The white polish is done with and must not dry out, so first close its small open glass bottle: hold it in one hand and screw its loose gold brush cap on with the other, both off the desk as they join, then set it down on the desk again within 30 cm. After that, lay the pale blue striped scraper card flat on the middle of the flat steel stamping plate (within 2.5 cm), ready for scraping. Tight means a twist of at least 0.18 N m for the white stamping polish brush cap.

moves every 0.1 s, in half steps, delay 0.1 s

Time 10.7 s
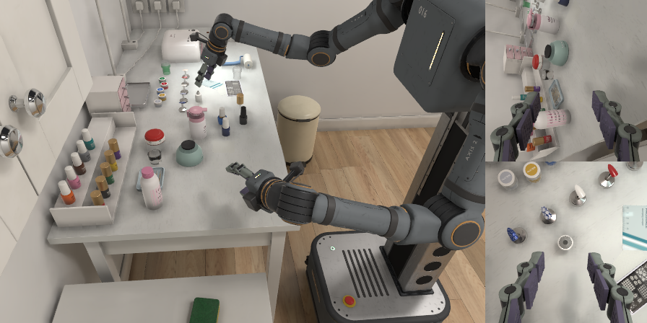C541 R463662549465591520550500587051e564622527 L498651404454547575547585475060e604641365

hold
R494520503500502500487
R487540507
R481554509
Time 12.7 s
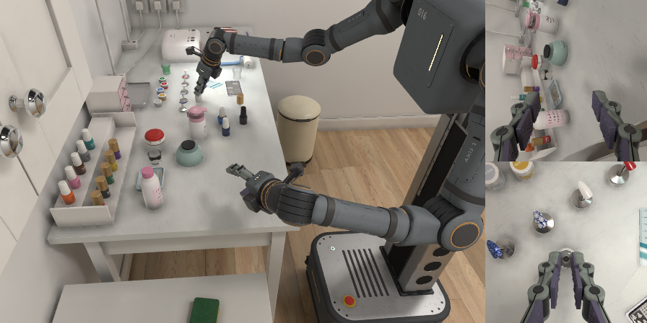C541 R459674552465591520550500586012e558619523 L498652404454547575547585475060e604641365

hold
hold
R507468496 L496500507509498492500
R510436490 L490502518517494486500
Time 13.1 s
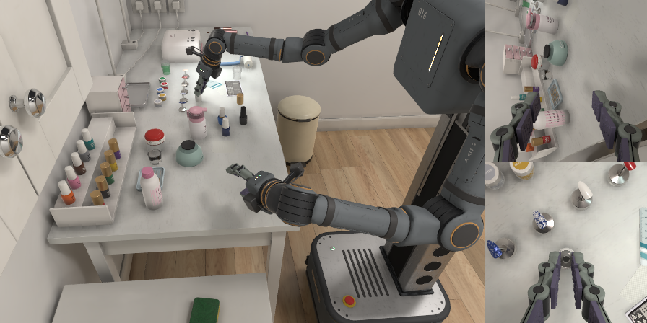C541 R459674552465591520550500586012e559619524 L498652404454547575547585475060e604641365

R515402478500496500500 L484502526525492479500
R519386465500490500500 L482504528528492477500
R526388440500478500500 L482502528528492477500
R531400416500466500500 L482504528529492475500
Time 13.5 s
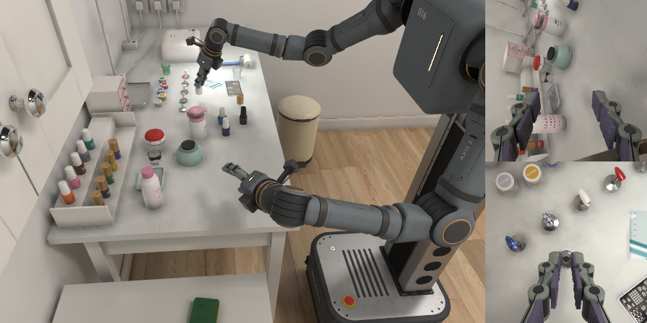C541 R461660549464591520548500588012e561621526 L495652408456542579557581488060e600642369

R534422399499456499500 L481504529528492477500
R536438389499450499500 L481506529529492475500
R533452386499448499500 L481504529528492477500
R533458383499446499500 L482504528528492474500
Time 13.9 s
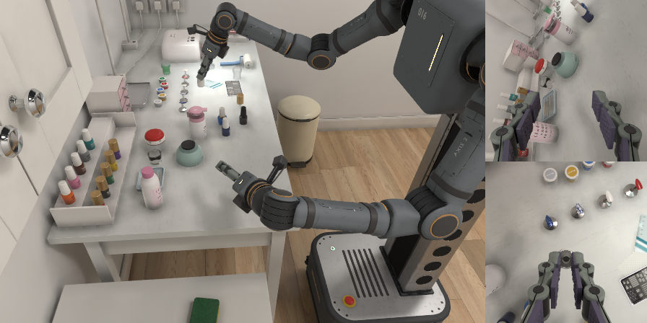C541 R465648533460591511526500596012e565625524 L492653413458535584568574503060e596642374

R530464383499446499500 L482504528528492474500
R530468383500446500500 L482504528526492475500
R524474383500446500500 L481504529528492477500
R522480383500446500500 L481504529528490477500
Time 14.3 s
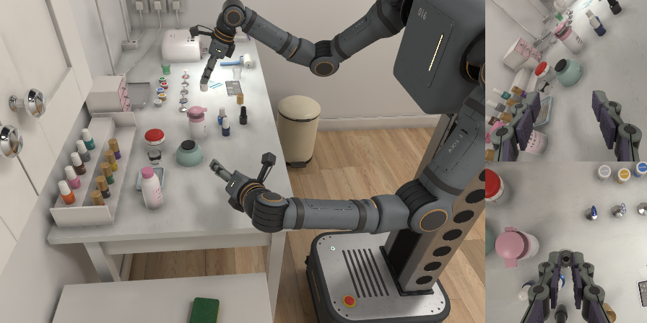C541 R470642515459591499498500600012e566628518 L488654418459528587577562517060e593641377

R517486382499446499500 L481504529528490477500
R515490382499446499500 L481504529529490475500
R510496380500446500500 L482504528529492475500
R506502381500448500500 L482504528529492475500
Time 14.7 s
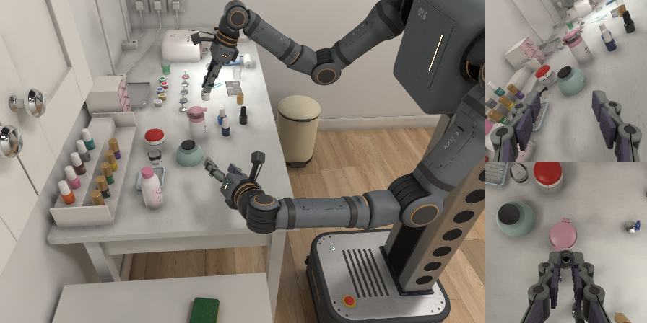C541 R472640496462591487468500595012e564630507 L485655422457520588583547529060e590641381

R502510380500448500500 L482504528528492477500
R499516380500448500500 L481504529526492475500
R496520380499446501500 L481504529526492475500
R495522378499448501500 L481502529528492477500
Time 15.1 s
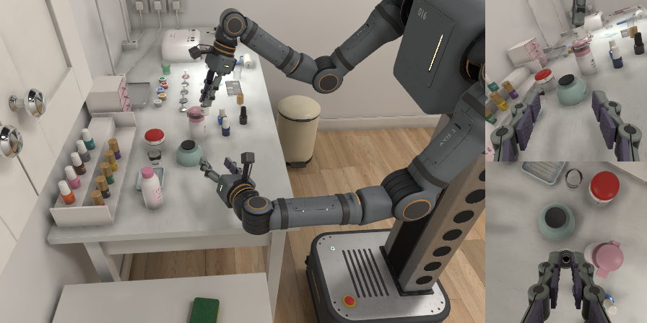C541 R472642477467592477442500582012e562629494 L482656427456512589587530539060e587640384

R493522380499448501500 L481504529529492475500
R493522382499450501500 L481504529529492475500
R497520398500456500500 L482504528526492475500
R497516418499464501500 L485502525522492479500
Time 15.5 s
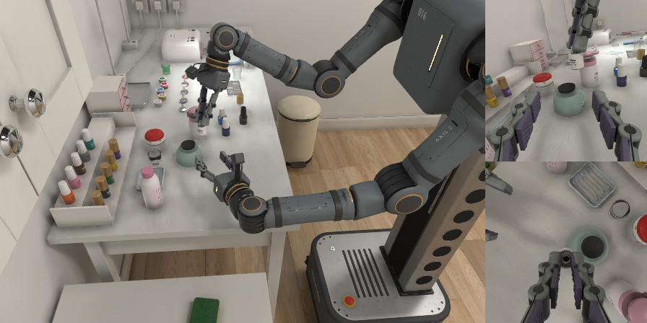C541 R471646458475591468421500562012e560625483 L478657432453504588588511546060e584638388

R500508448500476500500 L491502517515494486500
hold
hold
hold
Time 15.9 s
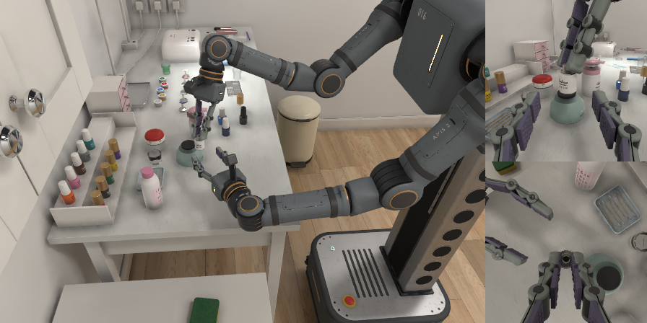C541 R470648449480592465414500551012e558623480 L476658434451500587587500549060e584638389

hold
hold
hold
L503496503
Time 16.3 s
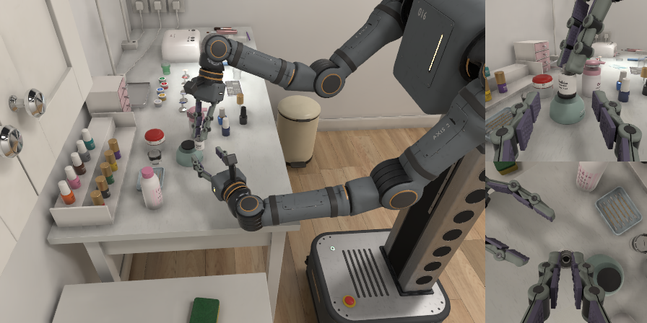C541 R470648449480592465414500551012e558623480 L476658434451500587587500549060e584638389

hold
hold
hold
hold
